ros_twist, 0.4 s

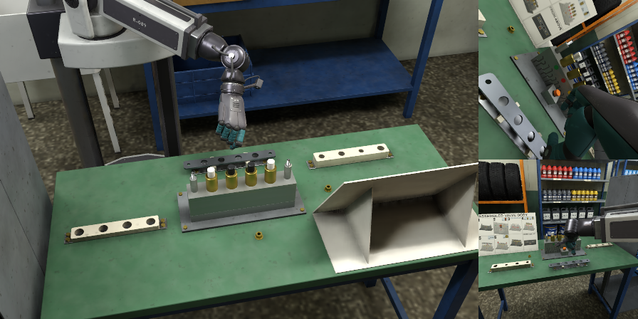R 478 309 97, 4 -36 -93, 100 6 2, 25, tips 16 18 107, 16 79 105, 6 37 87, -9 31 79, -18 32 70. Base. Camera 1531 130 1014, -72 14 -68, 21 98 -1

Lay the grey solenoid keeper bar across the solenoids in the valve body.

twist: {linear: {x: -0.034, y: 0.003, z: -0.150}, angular: {x: -0.01, y: -0.01, z: -0.15}}
gripper: {position: 0.025}
thumb: {thumb_x: 0.000, thumb_y: 0.000, thumb_z: 0.000}
index: {index_x: 0.000, index_y: 0.000, index_z: 0.000}
middle: {middle_x: 0.000, middle_y: 0.000, middle_z: 0.000}
ring: {ring_x: 0.000, ring_y: 0.000, ring_z: 0.000}
little: {little_x: 0.000, little_y: 0.000, little_z: 0.000}
cmd_vel: {linear: {x: 0.000, y: 0.000}, angular: {z: 0.000}}
